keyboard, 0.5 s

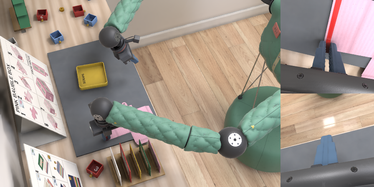R -43 1409 1203, 48 87 14, 29 0 -96, 0. L -164 1506 871, 0 100 0, 92 0 38, 9. Base. Camera 1534, -1 81 59, 100 1 0

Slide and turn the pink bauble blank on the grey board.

L> d67 r2 w35 q24 x1
